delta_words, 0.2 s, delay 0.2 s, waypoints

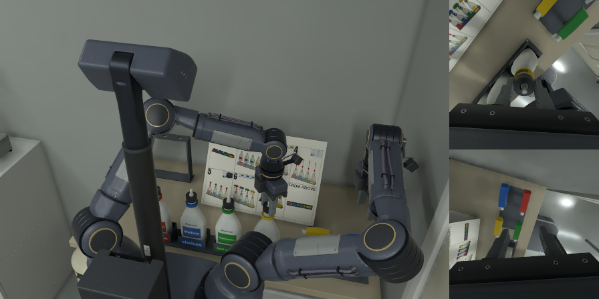R 377 752 808, 0 100 0, 10 0 -100, 52. L 126 827 896, -1 100 0, 40 0 -92, 34. Base. Camera 1891, 0 57 82, 100 1 0

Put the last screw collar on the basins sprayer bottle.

R right 0 tipaway 0 L down 2 near 1 cw 51 close 34 B500500500
